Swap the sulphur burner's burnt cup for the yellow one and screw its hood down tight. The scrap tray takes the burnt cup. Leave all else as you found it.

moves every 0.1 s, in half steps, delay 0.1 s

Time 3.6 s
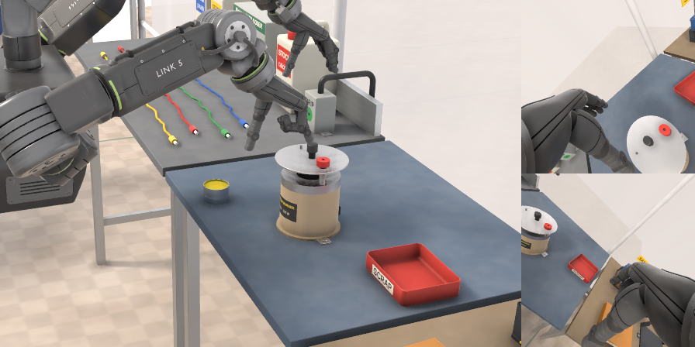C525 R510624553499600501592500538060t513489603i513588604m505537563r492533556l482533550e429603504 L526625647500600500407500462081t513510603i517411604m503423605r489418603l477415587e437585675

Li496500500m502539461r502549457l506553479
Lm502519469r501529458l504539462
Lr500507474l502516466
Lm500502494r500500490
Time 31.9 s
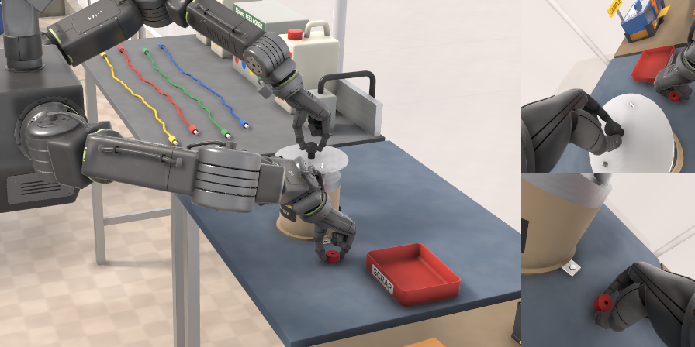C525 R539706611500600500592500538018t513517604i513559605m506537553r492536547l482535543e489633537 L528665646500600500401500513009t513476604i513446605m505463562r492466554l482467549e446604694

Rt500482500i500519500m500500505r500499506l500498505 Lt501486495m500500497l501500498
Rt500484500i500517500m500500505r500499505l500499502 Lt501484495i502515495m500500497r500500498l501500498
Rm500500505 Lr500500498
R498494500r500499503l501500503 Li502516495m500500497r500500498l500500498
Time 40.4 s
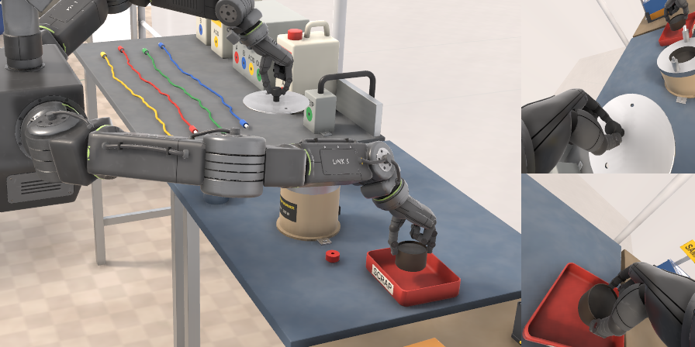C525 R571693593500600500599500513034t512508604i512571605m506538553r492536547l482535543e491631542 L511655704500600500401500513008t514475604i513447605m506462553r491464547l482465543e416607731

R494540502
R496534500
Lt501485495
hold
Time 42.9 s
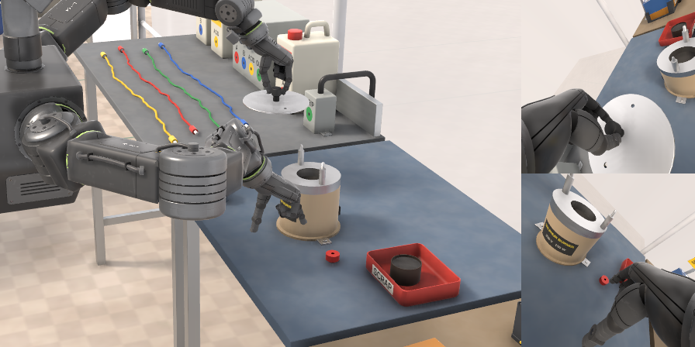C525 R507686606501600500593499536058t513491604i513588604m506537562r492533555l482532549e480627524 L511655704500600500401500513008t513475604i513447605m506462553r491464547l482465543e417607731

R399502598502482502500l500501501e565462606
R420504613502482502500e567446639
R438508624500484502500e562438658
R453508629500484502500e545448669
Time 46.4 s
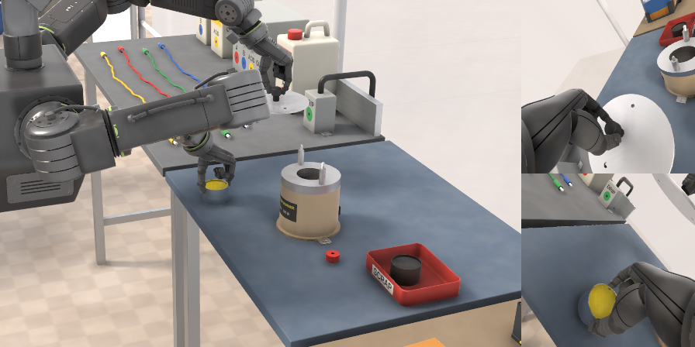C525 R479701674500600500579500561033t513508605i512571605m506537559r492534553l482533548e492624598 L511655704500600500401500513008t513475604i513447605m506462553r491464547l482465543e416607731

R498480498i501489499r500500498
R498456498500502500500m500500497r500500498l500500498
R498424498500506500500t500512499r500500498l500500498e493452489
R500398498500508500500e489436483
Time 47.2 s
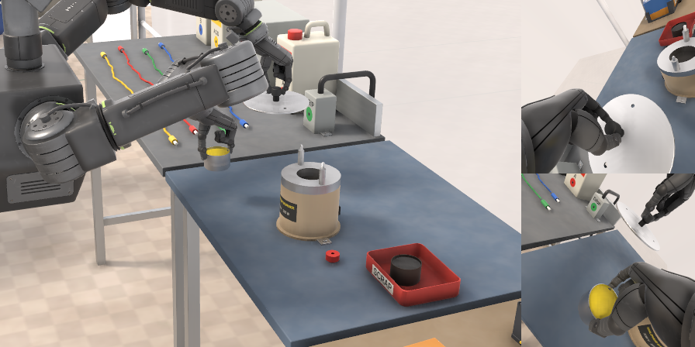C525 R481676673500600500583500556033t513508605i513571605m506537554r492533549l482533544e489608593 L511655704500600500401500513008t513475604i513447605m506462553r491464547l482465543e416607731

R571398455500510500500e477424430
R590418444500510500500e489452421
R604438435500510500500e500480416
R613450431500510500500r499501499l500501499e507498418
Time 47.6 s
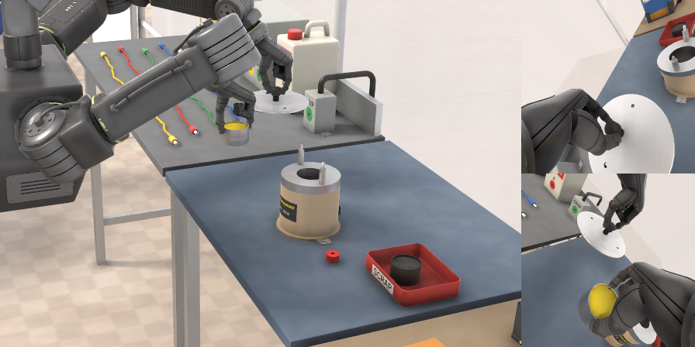C525 R492662667500600500585501552034t513508605i513571605m506538552r492534548l482534544e486599584 L511655704500600500401500513008t513475604i513447605m506462553r491464547l482465543e416607731

R615458429500510498500e509508422
R615462429500510498500e509514430
R615468427500510498500e506518436
R613478429500512498500e508524446
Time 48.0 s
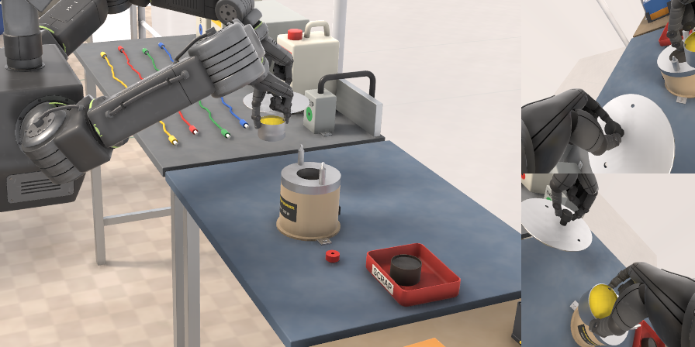C525 R513655655499600500588500547034t513508605i513571605m506538552r491535547l482535543e488600568 L511655704500600500401500513008t513475604i513447605m506462553r491464547l482465543e416607731

R598512438500512498500e515538459
R578548449500512500500
R548570467500510500500
R523574481500508500500
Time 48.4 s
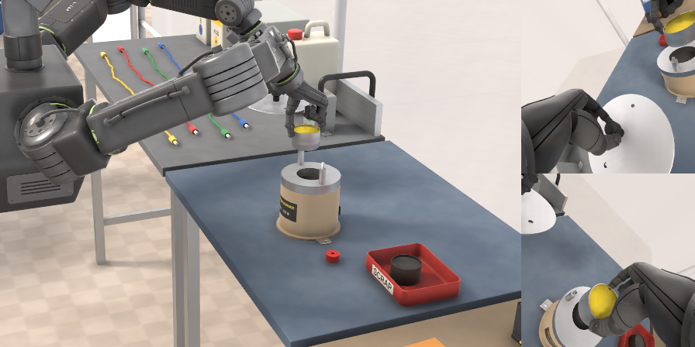C525 R526658647499600500591501542034t513508605i513571605m506538552r491535547l482535543e489604563 L511655704500600500401500513008t513475604i513447605m506462553r491464547l482465543e416607731

R506562494
R500548498500504498500
R498530500
hold
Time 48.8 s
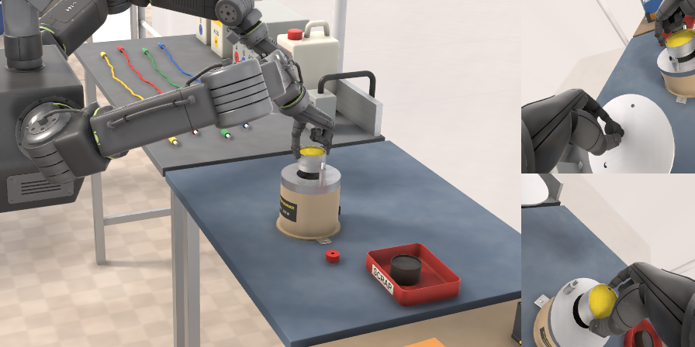C525 R528669646500600500592500539034t512508605i513571605m506538552r491535547l482535543e492610563 L511655704500600500401500513008t513475604i513447605m506462553r491464547l482465543e416607731

hold
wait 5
R496498500
hold
hold
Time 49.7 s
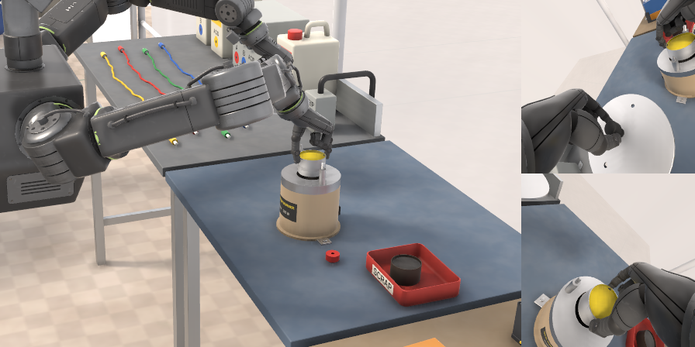C525 R528670646500600500592500538034t512508605i513571605m506538552r491535547l482535543e492610563 L511655704500600500401500513008t513475604i513447605m506462553r491464547l482465543e416607731

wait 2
R498498498
R500498496
R500502496
R500506496
R498510498
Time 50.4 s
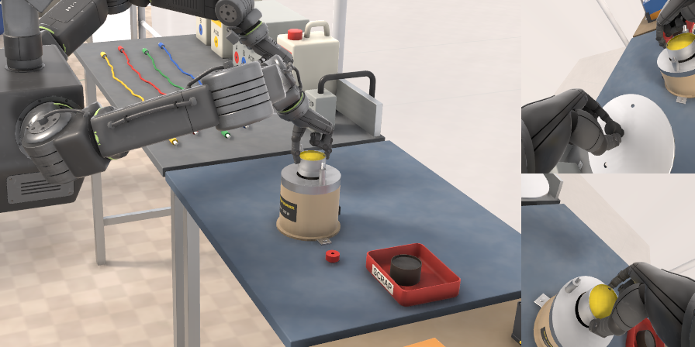C525 R528670646500600500592500539034t512508605i513571605m506538552r491535547l482535543e492611563 L511655704500600500401500513008t513475604i513447605m506462553r491464547l482465543e416607731

R498512498
R496512500
R496514500
R498514498
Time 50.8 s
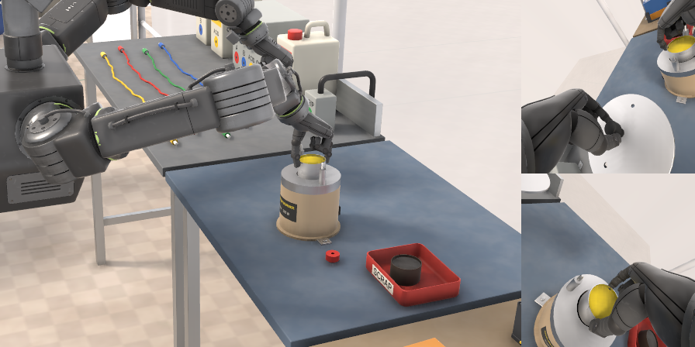C525 R528673646500600500592500539034t512508605i513571605m506538552r491535547l482535543e493612563 L511655704500600500401500513008t513475604i513447605m506462553r491464547l482465543e416607731

R498514498e501502508
R498512498
R498510498
hold
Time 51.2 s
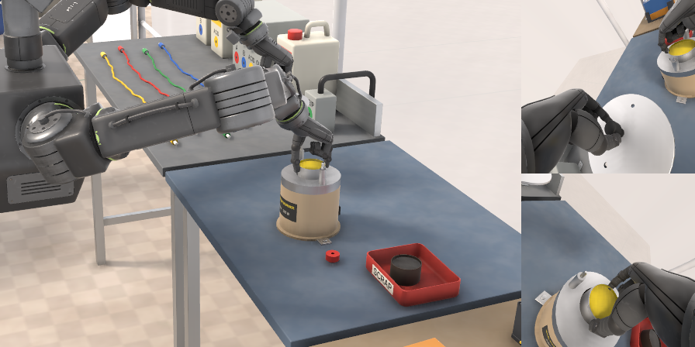C525 R528675646500600500592500538034t512508605i513571605m506538552r491535547l482535543e493612564 L511655704500600500401500513008t513475604i513447605m506462553r491464547l482465543e416607731

hold
R498500500
hold
hold
Rt500506500i500494500r500501500 L503496478
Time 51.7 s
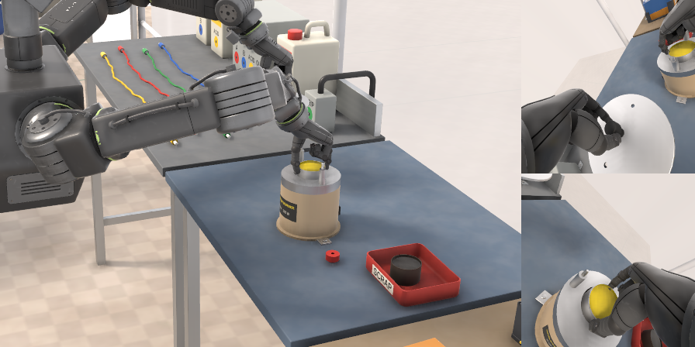C525 R529676646500600500592500539034t512508604i513571605m506538552r491535547l482535543e493612564 L511655704500600500401500513008t513475604i513447605m506462553r491464547l482465543e416607731

R496494498t500499500i500499500r500500499 L509496454
R496476498i500501500r500499500 L519494421
R499456492t500498500i500502500r500499500 L527492396498502500500e555478450
R506448470t500498500i500502500 L534490374e564474434
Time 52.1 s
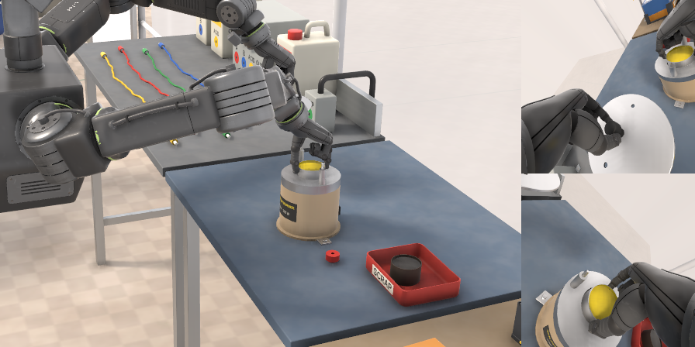C525 R528674646500600500592500538036t512506605i512572605m506538552r491535547l482535543e492611563 L513655697500600500401500513008t513475604i513447605m506462553r491464547l482465543e421605726

R514456443t500496500i500504500m500500502r500500501l500500501 L537490364e569476424
R522484409t500492500i500508500m500499505r500500505 L537490360e572480417
R527516388m500498506r500500504l500498504 L537490356e570486410
R532538374i500504500m500499506l501497504 L537490356498500500500e568490404
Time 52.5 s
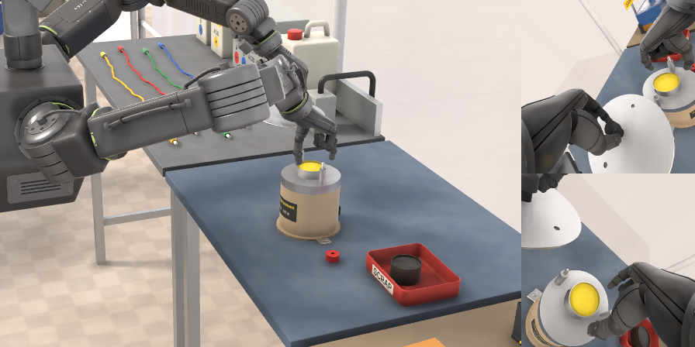C525 R531669637500600500592500538044t512501605i512578605m506537555r492534550l481535544e490611552 L520654675500600499401500514008t513475604i513447605m506462553r491464547l482465543e432601714

R532554374m500500505r500500502l501498505 L537494360e565498400
R528574386l500500503 L532502376e556504407
R522594405r500500502l500501502 L527512396
R512610435m499500501r500500502l500500501 L517522431
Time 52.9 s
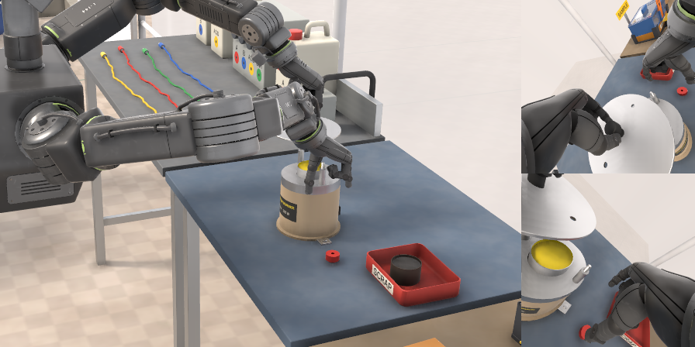C525 R537678617500600501592500539048t512497604i512580605m506536561r492534552l482533549e487618538 L526653654499600498401499513008t513475604i513447605m506462553r491464547l482465543e442601699

R506614462498500500500l501500501 L509528460498500498500
R501600484r500500502e512558501 L501528484
R498576496 L498526496
R496546498
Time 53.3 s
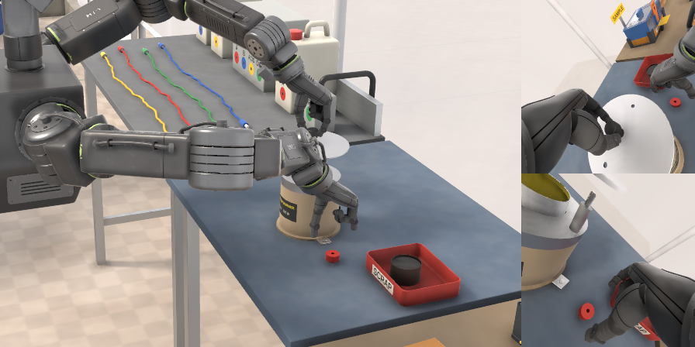C525 R539695611500600500592500539048t512497605i512580605m505536562r492534555l482533550e488627536 L528658646500600498401500514008t513475604i513447605m506462553r491464547l482465543e445603695

L496508500
hold
hold
hold
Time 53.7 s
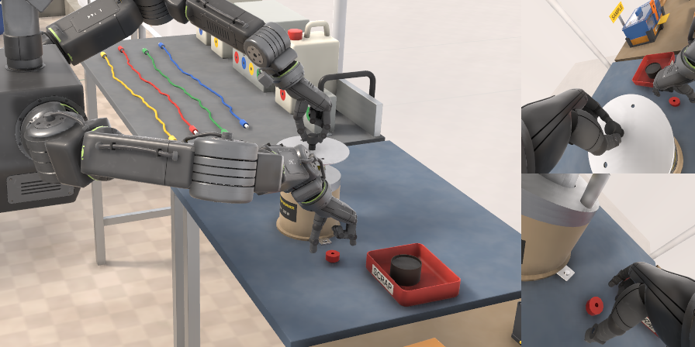C525 R538700610500600500592500539048t512497605i512580605m505536562r492534555l482533550e488629536 L528660646500600498401500514008t513475604i513447605m506462553r491464547l482465543e445603695

hold
hold
R498498502 L496498504
R498498504 L496498506
hold
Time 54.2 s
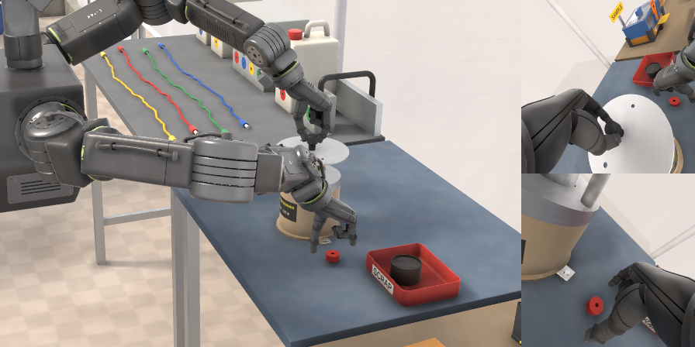C525 R538700610500600500592500538048t512497605i512580605m505536562r492534555l482533550e488629536 L528660646500600498401500514008t513475604i513447605m506462553r491464547l482465543e445603696

hold
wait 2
Rt500503500i500497500
R496502502t500508500i500492500
R496508502t500512500i500488500 L496500502
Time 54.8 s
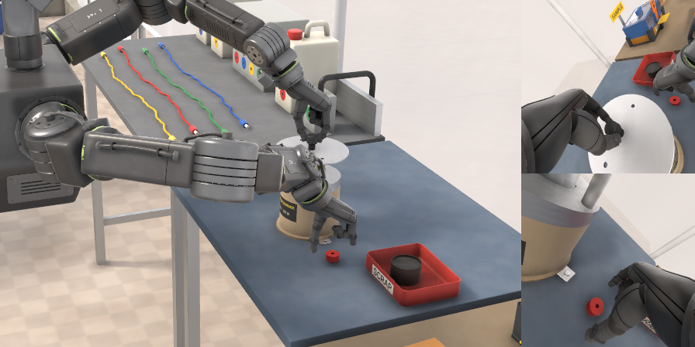C525 R539700611500600500592500539046t512499605i512579605m505536562r492534555l482533550e488629536 L528660647500600498401500514008t513475604i513447605m506462553r491464547l482465543e445603696

R494512500t500511500i500489500 L496502500
R494514500t500501500i500499500 L496504500
R494514500t501505500i501495500m500500499r500500499 L496506500
R496514500t500502500i500497500m500500501r500500501
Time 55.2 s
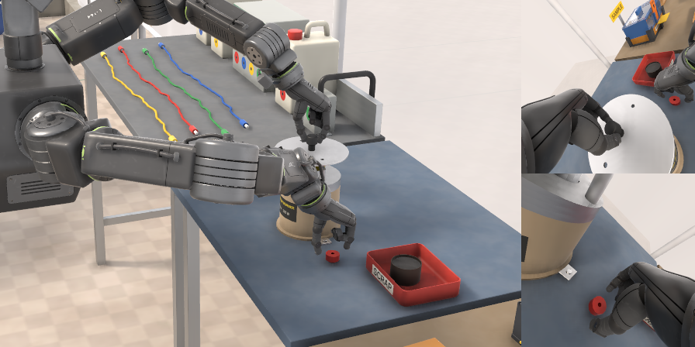C525 R538702611500600500592500538030t512509605i512568605m505536562r492534555l482533550e488630536 L528661647500600498401500514008t513475604i513447605m506462553r491464547l482465543e445603696

R496512502 L496504502
R498512502r500500501 L498504502
R498512502t500505499i500494499m500500499r500500499 L498504502
Rt500502500i500500499m501500500r500499500
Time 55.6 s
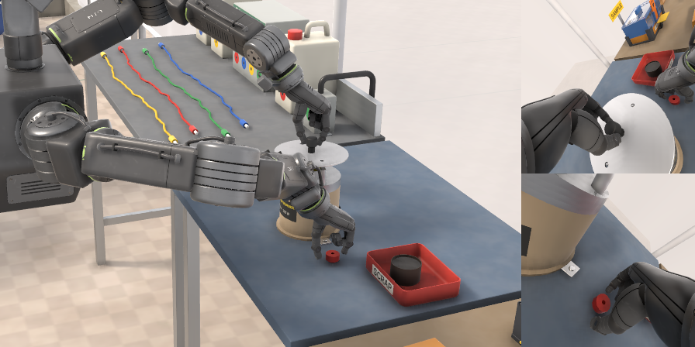C525 R538704611500600500592500539027t513511605i512566605m505536563r492534556l482533550e489631537 L528662647500600498401500514008t513475604i513447605m506462553r491464547l482465543e445604696

Ri500501500 L496500502
hold
hold
Rr500501500 L496488502
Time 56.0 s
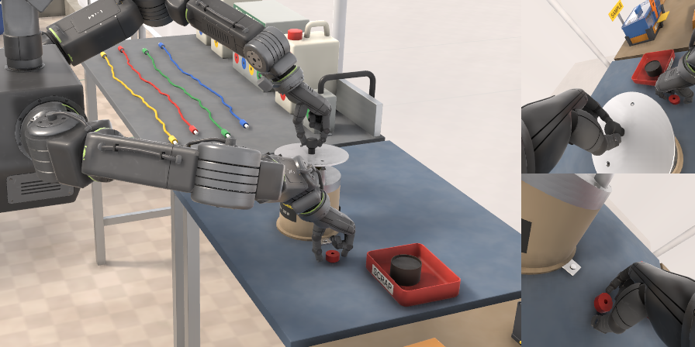C525 R538705611500600500592500538025t513513605i512566605m506536562r492533556l482533550e489632537 L528662647500600498401500514008t513475604i513447605m506462553r491464547l482465543e445604696

L496480500
R496498500 L496480500
hold
hold
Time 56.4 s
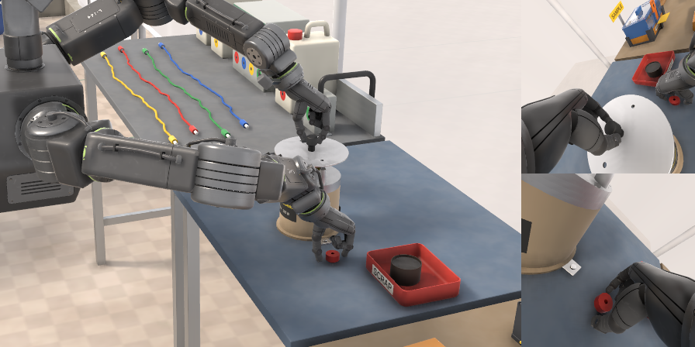C525 R538705611500600500592500539025t513513605i512566605m506536562r492534556l482533550e489632537 L528660647500600498401500514008t513475604i513447605m506462553r491464547l482465543e445603696

L498496502
hold
hold
L496498502498498498500
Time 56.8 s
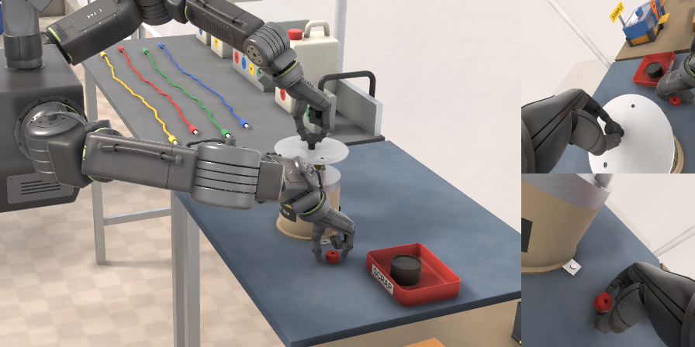C525 R538705611500600500592500539025t513513605i512566605m506536562r492534556l482533550e489632537 L528660647500600498401500514008t513475604i513447605m506462553r491464547l482465543e445603696

R498498502
R498498502500502500500 L498500502
L498502500498498500500
L498506500
